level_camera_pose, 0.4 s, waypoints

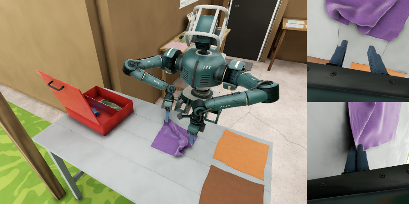R 70 809 863, -13 74 -66, -13 -68 -73, 2. L 198 735 647, -1 100 1, 52 0 86, 44. Base. Camera 833, -1 60 80, 100 2 0
R518702466487574434487432427002 L550684412499600501552500586044 B500500500

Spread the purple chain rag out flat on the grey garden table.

R517702466487574434487433427000 L543694406499600501542499591010 B500501500
